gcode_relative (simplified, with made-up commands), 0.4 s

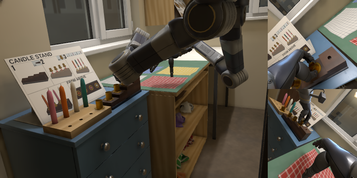R 437 -331 841, 27 14 -95, 84 45 31, 96, tips 15 -12 123, 21 106 124, 4 106 125, -13 107 122, -28 104 102. L 552 -112 851, 1 0 -100, -100 -1 -1, 21, tips 15 -28 124, 23 -65 126, 6 -64 125, -10 -43 56, -22 -42 51. Base. Camera -28 791 1121, 48 -83 -29, -87 -48 -8

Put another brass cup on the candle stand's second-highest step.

T2 G91 G1 X-0.4 Y0.7 Z-5.5 A0.0 B0.0 C0.0 S6.0
T2 M100 (thumb) 0.0 5.0 2.4
T2 M100 (index) 1.0 -3.9 1.1
T2 M100 (middle) 0.0 -1.5 -0.1
